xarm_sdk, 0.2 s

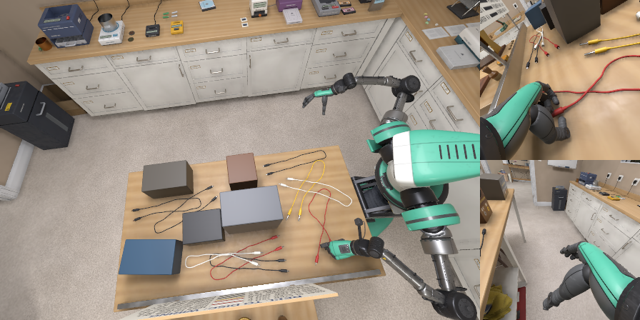R 407 -457 106, 29 39 -88, 82 -57 1, 96, tips 15 -12 123, 21 106 124, 4 106 125, -13 107 122, -28 104 102. L 491 242 -5, -1 -18 -98, -100 -7 2, 16, tips 17 -25 106, 17 -68 107, 6 -44 74, -10 -40 65, -21 -39 59. Base. Camera 869 271 1110, -1 -43 -90, -99 12 -5
right.set_servo_cartesian([406.8, -457.4, 106.0, 179.2, -28.7, 55.4])
right.set_gripper_position(850)
right.move_thumb(14.9, -12.0, 123.1)
right.move_index(21.1, 105.7, 124.2)
right.move_middle(4.0, 106.3, 125.3)
right.move_ring(-12.5, 106.7, 121.6)
right.move_little(-28.1, 104.4, 102.2)
left.set_servo_cartesian([491.5, 241.5, -5.1, 178.7, -10.2, -85.7])
left.set_gripper_position(140)
left.move_thumb(17.3, -25.0, 106.0)
left.move_index(17.4, -67.9, 106.6)
left.move_middle(6.5, -43.6, 73.5)
left.move_ring(-10.1, -40.2, 65.0)
left.move_little(-21.3, -39.2, 59.1)
base.move(0.0, 0.0, 0.0)

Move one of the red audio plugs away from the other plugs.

right.set_servo_cartesian([407.3, -457.2, 106.0, 179.2, -28.7, 55.3])
left.set_servo_cartesian([492.0, 242.1, -6.3, 178.7, -10.2, -85.7])
left.set_gripper_position(5)
left.move_thumb(18.3, -41.8, 100.4)
left.move_index(20.0, -52.0, 100.4)
left.move_middle(6.0, -43.6, 70.7)
left.move_ring(-10.1, -40.6, 62.2)
left.move_little(-20.5, -39.4, 56.6)
base.move(-0.2, 0.0, 0.0)
